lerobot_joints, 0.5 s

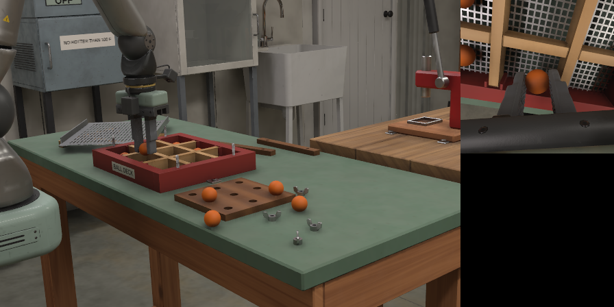R joints 13 13 24 133 -10 35 2, 387 54 61, 0 -1 -100, 27 -96 1, 26. Torso joints 506. Base. Camera -276 -1129 369, 58 78 -24, 79 -61 -5
{"j1.pos": 12.8, "j2.pos": 13.1, "j3.pos": 23.6, "j4.pos": 133.4, "j5.pos": -9.6, "j6.pos": 35.1, "j7.pos": 2.3, "grip.pos": 24, "t1.pos": 505.5, "forward.pos": 0.0, "left.pos": 0.0, "turn_left.pos": 0.0}

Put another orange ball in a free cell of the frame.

{"j1.pos": 9.1, "j2.pos": 18.7, "j3.pos": 21.2, "j4.pos": 134.6, "j5.pos": -14.2, "j6.pos": 28.7, "j7.pos": 7.8, "grip.pos": 34, "t1.pos": 505.6, "forward.pos": 0.0, "left.pos": -0.2, "turn_left.pos": 0.0}
